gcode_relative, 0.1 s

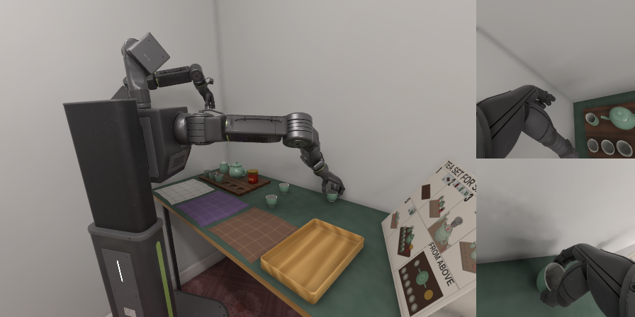R 406 -654 41, 0 -1 -100, 15 -99 1, 41, tips 12 11 104, 20 64 105, 5 65 105, -8 35 49, -18 34 44. L 568 -18 439, 0 0 -100, -100 0 0, 81, tips 13 10 103, 18 -89 104, 3 -90 105, -11 -90 102, -24 -88 86. Base. Camera -581 -550 483, 91 31 -27, 30 -95 -6

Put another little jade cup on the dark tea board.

T1 G91 G1 X-0.6 Y3.2 Z12.3 A0.0 B0.0 C0.5 S25.9
